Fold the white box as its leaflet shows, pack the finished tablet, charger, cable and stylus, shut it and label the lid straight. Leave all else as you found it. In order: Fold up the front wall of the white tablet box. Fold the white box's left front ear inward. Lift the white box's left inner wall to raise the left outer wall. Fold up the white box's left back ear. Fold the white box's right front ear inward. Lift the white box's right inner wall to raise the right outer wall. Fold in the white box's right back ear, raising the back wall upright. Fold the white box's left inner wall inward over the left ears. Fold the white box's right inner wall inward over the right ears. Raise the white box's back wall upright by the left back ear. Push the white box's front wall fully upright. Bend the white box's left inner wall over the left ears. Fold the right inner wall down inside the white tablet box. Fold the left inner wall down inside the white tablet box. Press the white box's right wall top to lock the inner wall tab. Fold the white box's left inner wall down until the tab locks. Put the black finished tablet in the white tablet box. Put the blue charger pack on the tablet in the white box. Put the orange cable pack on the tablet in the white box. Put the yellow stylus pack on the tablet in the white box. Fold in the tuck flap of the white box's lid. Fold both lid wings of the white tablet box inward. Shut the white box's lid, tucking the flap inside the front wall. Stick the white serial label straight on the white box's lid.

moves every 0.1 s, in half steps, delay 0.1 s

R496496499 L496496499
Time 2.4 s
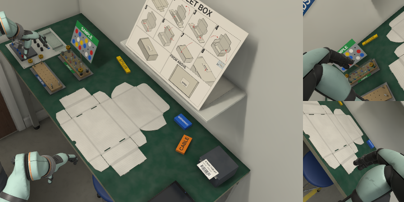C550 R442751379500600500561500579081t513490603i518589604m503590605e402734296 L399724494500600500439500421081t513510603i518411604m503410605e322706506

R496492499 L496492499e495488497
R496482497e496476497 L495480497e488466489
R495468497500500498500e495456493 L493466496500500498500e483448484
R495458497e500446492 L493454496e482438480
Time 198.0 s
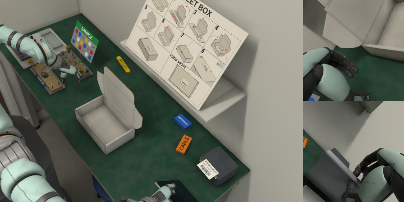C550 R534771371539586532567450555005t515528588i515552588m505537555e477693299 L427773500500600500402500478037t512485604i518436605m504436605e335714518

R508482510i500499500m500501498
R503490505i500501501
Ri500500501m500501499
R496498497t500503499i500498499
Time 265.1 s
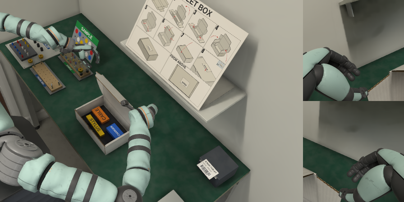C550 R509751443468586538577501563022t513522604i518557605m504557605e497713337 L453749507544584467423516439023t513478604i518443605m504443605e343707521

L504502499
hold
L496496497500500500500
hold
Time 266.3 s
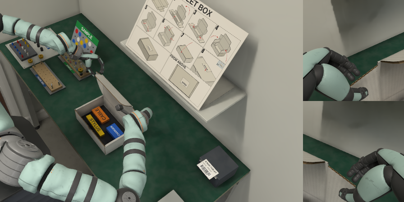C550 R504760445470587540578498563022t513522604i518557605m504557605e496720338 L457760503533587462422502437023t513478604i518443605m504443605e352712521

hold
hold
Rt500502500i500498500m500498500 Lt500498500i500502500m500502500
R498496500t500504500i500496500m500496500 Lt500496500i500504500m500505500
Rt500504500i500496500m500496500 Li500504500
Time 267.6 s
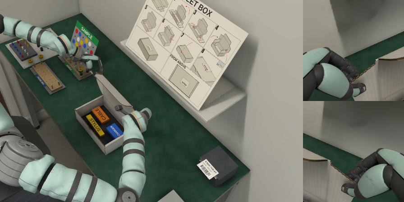C550 R504761446470587540578498563002t513531604i518546606m504546605e496721339 L458761503533587462422502437003t513470604i518454605m504455605e353713520

Rt501512495i499492496m500497498 Lt499500500i500502500m500501500
Rt503525488i498484491m500493495 Lt502487495i499509496m500505497
Rt505533480i498479487m500490493 Lt503475488i498517491m501509495
R498498498500502500500 L498498498500498500500t505467481i498521487m501512493
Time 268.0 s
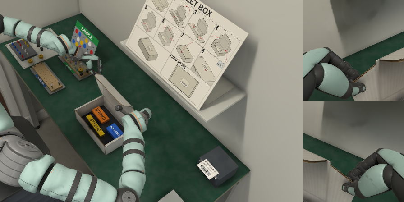C550 R504761446470587540578498563000t513533604i518543605m504544605e496721339 L458761503533587462422502437000t513469604i518458606m503457606e353713520

R496500497500516500500i497479488m501489494 L496500497500484500500i498520487m500511493
R495502495500530500500 L493504494500470500500t505468481i498522487m500512493
R493502494500536500500t504531482 L493504494500466500500
R493502496500536500500 L493504494500464500500m500513493
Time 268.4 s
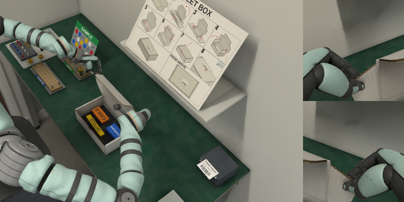C550 R504761446473587542583498556000t513534604i518543605m505544605e495723339 L457761503536587465428502431000t513467604i517458605m505458605e353716520

R493502496500536500500 L493504493498462500500e516524491
R489504496500538500500 L493506493498462500500
R487504495500538500500m497487492 L492506490500462500500i498520489m501514492
R487504495500538500500 L490506488500462502500
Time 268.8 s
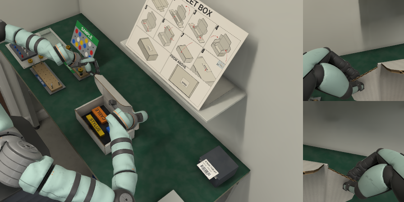C550 R503761445485586548595498532000t513534603i518542605m508545605e493729342 L456761501545586476449502414000t512467604i517459605m503457606e355721518

R485504495502538500500 L493506486498462500500
R485506495504536501500t508531482i498481489m502484491 L493506484499464496500m500516490
R482506496506534501500 L494506480497466493500e524552470
R480506498508534502500 L496506479497466493500e520566461
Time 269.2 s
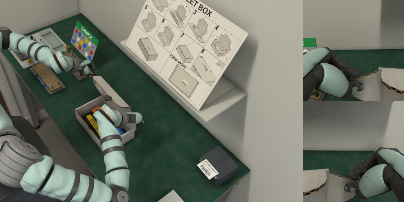C550 R500761444501585552600498501000t509534603i518541604m501547606e489737348 L454761499552585490478502402000t511467603i518460605m505455606e360728514

R477506501512532500500e451566531 L497506477498470489500e516574450
R477506503515528499500e437574530 L499508475499472487500t509470483m501518490e514576444
R476506505513526499500e435568529 L501508474499474485500e515574438
R476506507513524497500e435556529 L505506475499476485500e513568435
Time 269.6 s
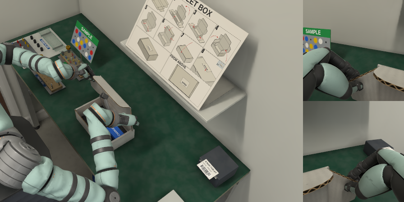C550 R497761443514581557598498478000t510535603i517542605m502546605e479750353 L453761496559581502501502400000t512466603i518458605m504456606e363742505

R478506510515520497500e440546524 L507508477499482485500i498522487m502514492e511556439
R481506512513514497500t507531482i499478488m502488494e449536520 L509508477501486486500e507544446
R483506515511510496500e460526516 L511506478500490488500t505468481m502510494e508530459
R482506517511506496500e473516513 L512506480500494490500e508518471
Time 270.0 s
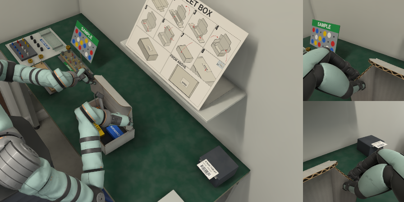C550 R493762444524575562593499464000t513534604i517543605m503543604e467760359 L454762492566575511515501401000t515468604i517458605m503460604e365755492

R486504518509502498500i499476486m502491495e480512510 L512506482501498494500e508512479
R490504518e485508511 L513504484501500496500t502468482i498524486m502508496e507510485
R493504513t503532481m502494497e493504507 Le504506491
R496504507502498500500 L508504489
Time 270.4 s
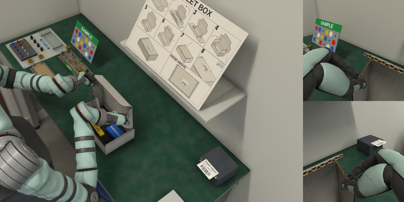C550 R490762447529570565592498460000t516533604i517544606m502540603e462763361 L455762490569570516520502402000t517467604i517456606m502460603e367758487

Rt500531481i499476486 Lt498469482
R496502507i499475485
hold
R496502507t497529483i498477487 L506504491496506497500t496471484i498525487
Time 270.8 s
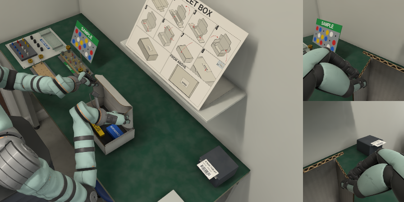C550 R490762447530570565591498459000t518534604i517545606m504542604e461763361 L456762489569570517521503402000t518467604i518455606m503460604e367759486

R487506501507496497500t496527486i499479489m500494497 L499510484501504494500t495474486i498523488m501507496
R479512494512496492500t496525487i499480490m499495497e492508472 L489516475504504489500t494476488i498521490e475512493
R470520486515496487500t495523489i499481491m499495498e480512457 L480524467510504484500t499477489i498520491e459522483
R463528480516494483500t495522489e476514448 L473530464512504480500t499478490m502506497e448526473
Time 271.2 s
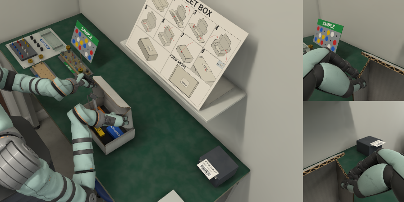C550 R488763446533567567591496459000t517534604i517546606m504542604e460764358 L454763488572567519522504402000t517467604i517454606m502460604e364760485

R464536478516494481500t496521490i499482491m501496498e475512444 L472536466514504480500t498479490i498520491e441528467
R468542479518496483500t496520491i500482492e474510448 L476540468514504480500e441526459
R471544482518496483500e471508453 L479544471514504480500t497480490i497519491e441526451
R474546487516496483500e463508460 L481548474514504480500e439526438
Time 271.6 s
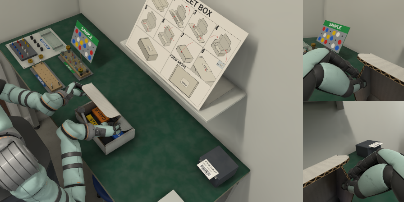C550 R482769440541553574590487459000t515533604i518546606m504542604e454767347 L447769482581553526523513404000t518467604i518454607m502460604e352766477

R478550489516496481500m500496498e438516463 L482550478514504480500t498480491e440524422
R481550492516496483500i499483492e406520468 L486548481514504480500m501505497e444522405
R487542495511496486500t496520491m500497499e402518482 L493540484511504484500t498480491i497519492e459516404
R492530498506496491500e420510492 L497530487508504491500t498480491e474508419
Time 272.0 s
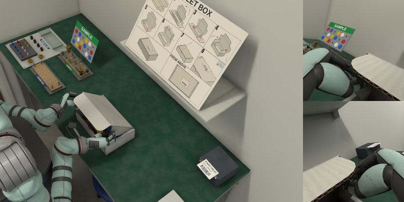C550 R477778436548536580588480457000t514533604i517546606m504542604e439771338 L442778478588536532526520406000t518467604i520453607m502460604e340772460

R495520503503496496500e453504499 L500518492e487504454
R499508506 L503508496500504500500e495500487
hold
hold
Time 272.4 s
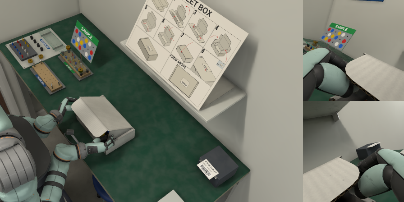C550 R476782435548531582587477457000t513533604i517545605m504542605e428772337 L442782477589531533526523406000t517466604i516454606m502460604e336773449

hold
Rt497515494i500487495m500498499 Lt499485494i501515494m501504498
Rt499505498i500496498m500499499 Lt499495498i501505498m501501499
R501502506t500499500i500501500m500501500e491502502 L502502500t500501500i499500500m500499500
Rt500499500m500502500e489502502 Li498499500m500498500
Rt499498500i500501500m500502500 Lt499502500i499499500m499498500
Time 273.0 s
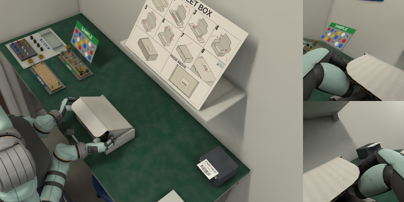C550 R476782435548531582587477457000t514532605i517546605m504542604e427772337 L442782477589531532526523406000t518467604i517453607m502460604e336773449

Rt499498500i500502500m500503500 Lt499502500i499499499m499497500
Rt499497499 Lt500504500i499497499m499496500
Rt500499500 Lt500501500
Ri499499499m500501500 Lt500499500m500497500
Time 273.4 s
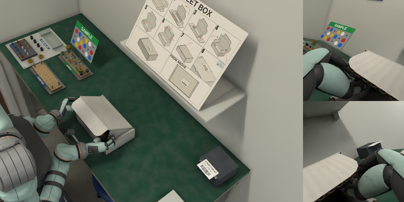C550 R476782436548532582588477458006t513529604i517551606m504546604e427772337 L442782477590531532525523406005t517470604i515449606m501456604e336773449

hold
Rt500498500i499501499m500504500 Lt499502500i501497499m500494500
R503498496496494497500i500501499m500506501 L497498504502506502500t498503500i501498498m500492500
R504496493495488495500m500506501e508494479 L493496507505512505500t497503500i503499498m502492500e481496512
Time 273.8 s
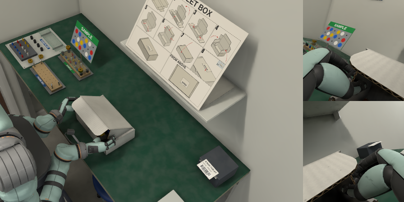C550 R476782436547532582588477458008t513529605i516552605m504547605e427772337 L442782477590531531525523406008t517470604i514447606m501452604e336773450

R502496488493484494500t500496500i502503499m500506500e506492469 L489496506507516506500t497505500i502498499m502494501e469494510
R500498482491478492500m500503500e510488459 L481496502509522506500t498506500i502497500m502496501e461490519
R493496472490474490500t500495500i501504501m500504500e511482445 L472494498511526508500
R489492463488474489500e515476436 L462494496512526511500t499505500i501497501m500497500
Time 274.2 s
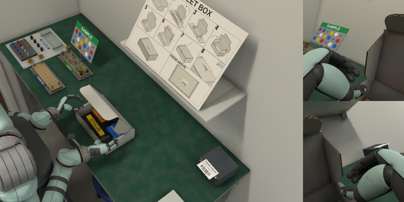C550 R477782433538534586591471471017t513525604i517554604m504555605e429770331 L440782478592534522512528405019t514475604i517444604m503444605e330771453

R499490453487472491500t500496500i500503501m500504500e525466428 L453492509513528509500m500498500e434468544
R515486446487472491500e528458424 L450486526513528509500e429460547
R531476447490472490500e529454428 L453476539512528511500e434452554
R536472454490474490500e531456441 L460470545511526508500e443452549
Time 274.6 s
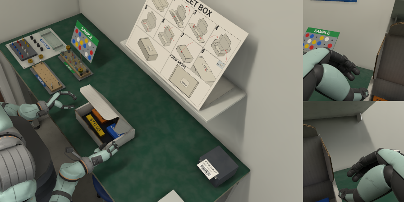C550 R477781424523541589593463493025t513521604i517558606m504558605e434763315 L430781480592540506490537408026t513480604i518441605m503441605e315764463

R524480472493484494500e519472465 L477480530507516504500e468470528
Re506490489 L494492511e491492506
L500496502
R500496500
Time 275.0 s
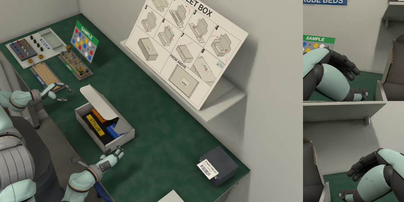C550 R481777417513544589591459507026t513520604i517558606m504559605e438757307 L425777486590544496476541412026t513480604i518441605m503441605e308758470

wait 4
R500498500 L500498500
hold
R500498500
L500498500
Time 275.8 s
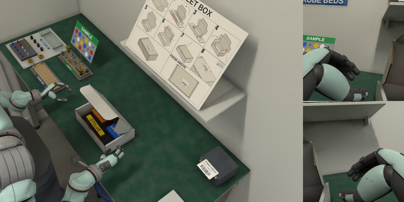C550 R482777417513544589591459507026t513520604i518558606m504559605e438757307 L425777486590543497477542412026t513480604i518441605m503441605e308758470

R500498498
hold
R509492508494496501500t500495500i500505500m500505500 L504498511504506503500t500496500i500505500m500504500
R526480524482488500500t500489500i500511500m500510500 L510498529513518505500e503486533
R538472534471482500500t500484500i500516500m500515500 L514498540519526506500t500496500i500505500m500504500e504482540
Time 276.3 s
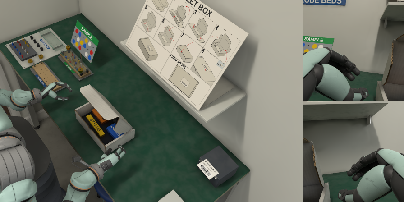C550 R483776419511547587591460510031t513518604i518561606m504562605e440756307 L425777487589544495473543414023t513478604i518443605m503443605e308757472

R540472535467480501500t500485500i500514500m500514500 L515496544521528508500t500496500i500505500m500504500e508482540
R538470534465480503500 L515496544521528508500i500505500m500504500e512488533
R534464534467480503500 L516496542521528506500t500497500i500505500m500504500e517500518
R528458534467480503500 L518496541521528506500t500497500i500505500m500505500e526520493
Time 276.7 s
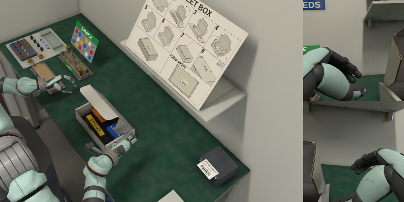C550 R491771426499567574588466533062t513502605i518576606m504577605e469743312 L429777496584551483454554430013t513474604i518449605m503448605e310754480

R522452533467480503500 L519498537521528508500t500497500i500505500m500505500e537534477
R512446531467480503500 L521502535521528508500t500497500i500505500m500505500e545528491
R504440529467480501500 L526500530521528506500t500496500i500506500m500505500e549512518
R494440529467480501500 L531502527521528506500m500505500e550500537
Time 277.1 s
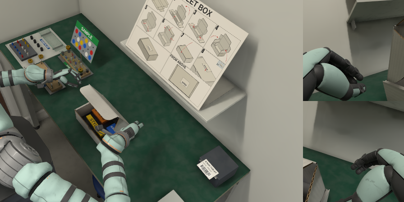C550 R495761433488583554582478553064t513501604i518577606m504577605e489722322 L434778504577559475437561451004t513471604i518455606m503454605e318759478

R486440530469480504500 L534502523521528508500t499496500e552492547
R477446530469480504500 L537502518521528508500t499496500e553486550
R471454533467480503500 L538504514521528508500t500496500
R464464535467480503500 L539504510521528506500
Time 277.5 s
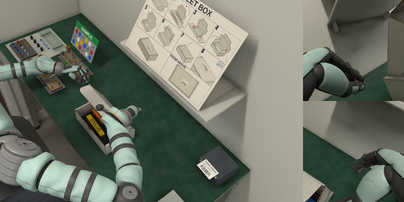C550 R492750439481594529573494568064t513501604i518577606m504577605e498706335 L442780509567568470426563476000t512467604i518458606m503458605e329758487

R460476537469480504500 L542504507521528506500t501491497i499507498m500503499
R456486536469480502500 L542504505521526508500t503480490i498515493m501507496
R456492536467480501500 L541504500521526508500t502486494i498510496m501505498
R458496536467480501500 L542506496521528508500t501496499i499504499m500501500
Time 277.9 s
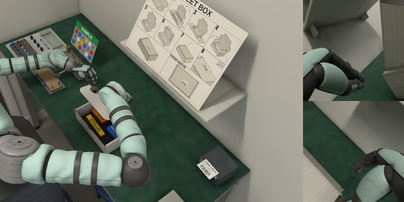C550 R483747446477597502561513578064t513501604i518577606m504577605e502699353 L451782511556576468420560502000t512463603i518459605m504460604e342754496

R458502536469482502500 L542506494523528509500t501500500i501502499m499500500
R460510535469482504500 L540506492521528506500
R465520530469480502500 L539508488521528506500t501498499
R473526521473482501500 L539508481523528509500
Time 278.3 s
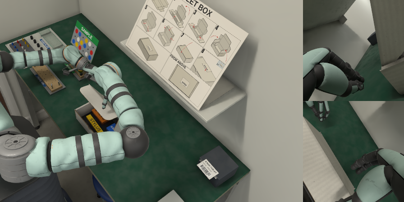C550 R475748454476594474549534580064t513501604i518577606m504577605e500695373 L460785510545584470421553529000t512466604i518460605m503459605e357748501

R483522511479488502500 L535506477523528509500
R493514505487492501500 L538512465517522506500
L546518446511514504500t501497499i500499500
R499498496 L549524432
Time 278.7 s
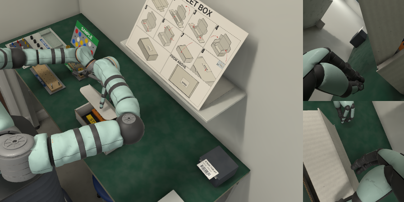C550 R472753456479589459542546578064t513501604i518577606m504577605e496695384 L469788504536590474426544550000t512466604i518460605m503460605e371743502

L549526420502502500500
L540522425t501498499
L527514440
L514506464
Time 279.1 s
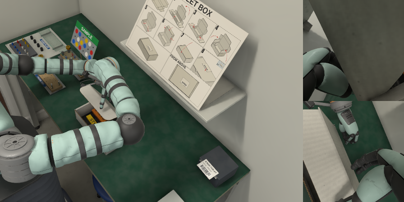C550 R472753456479589460542545579064t513501604i518577606m504577605e496696384 L479794488535591475426543553000t512467604i518460605m503460605e380745496

L503500484
hold
hold
hold
Lt500498499
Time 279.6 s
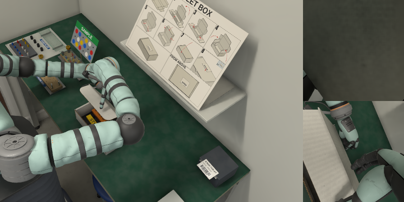C550 R472753456479589460542545579064t513501604i518577606m504577605e496696384 L480795485535590475426543553000t512467604i518460605m503460604e381746494

L498496498
hold
L496494497
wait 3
R490512490509502496500t500503500m500499500
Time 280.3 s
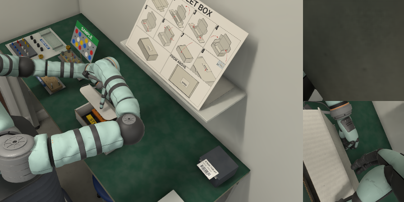C550 R472753456479589460542545579064t513501604i518577606m504577605e496696384 L480795485535590475426543552000t511467603i518460605m503460604e381746494

R481526482516502491500t500511500i500495500m500496500
R478528479518500490500t500503500i500497500m500497500
R479526481518500490500t500506500i500497500
R481524484518500490500
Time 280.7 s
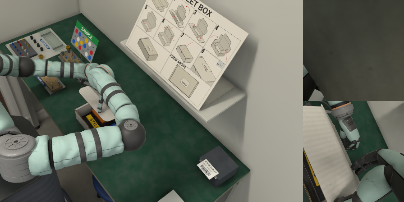C550 R469757453483594469545535582056t513506605i517575605m504575605e498699380 L480795485535590475426543552000t511467603i518460605m503460604e381746494

R484518487518500490500t500506500i500496500m500497500
R488514487518500491500t500503500i500497500
R488514487518500490500t500499500i500499500m500499500
R487520485523500486500t500496500i500501500m500501500
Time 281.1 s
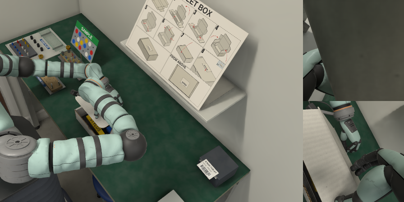C550 R466762451491598483547519586051t513509605i517572605m504573605e499704375 L480795485535590475426543552000t511467603i518460605m503460604e381746494

R485524485530498484500
R485528485532498482500t500497500
R487528485532500482500
R492524490530500484500t499499500
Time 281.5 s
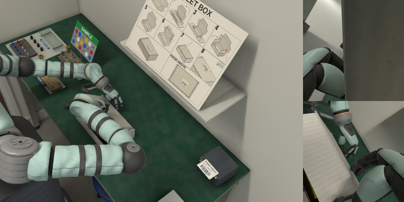C550 R464767449502600504547496588055t513505605i517573605m504573605e498713369 L480795485535590475426543552000t511467603i518460605m503460604e381746494

R497522495525500487500t499500500
R498520498523500488500t500506500i500497500m500498500
R500520500523500486500t500514500i500492500m500496500
R504522503521500486500t501525497i500486499m500492499
